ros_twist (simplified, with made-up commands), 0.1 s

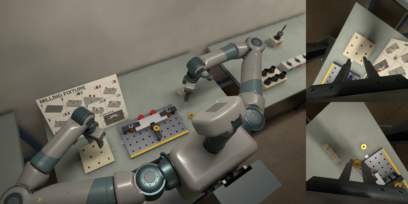R 411 -218 151, -1 -1 -100, -64 77 -1, 33. L 406 349 158, 0 0 -100, 82 58 0, 48. Base. Camera -58 341 1136, 45 -31 -83, -51 -86 4

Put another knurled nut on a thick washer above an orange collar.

right_twist: {linear: {x: 0.011, y: 0.247, z: -0.009}, angular: {x: -0.03, y: 0.00, z: 0.73}}
right_gripper: {position: 0.000}
left_twist: {linear: {x: 0.000, y: 0.000, z: 0.000}, angular: {x: 0.00, y: 0.00, z: 0.00}}
left_gripper: {position: 0.048}
cmd_vel: {linear: {x: 0.000, y: 0.000}, angular: {z: 0.00}}
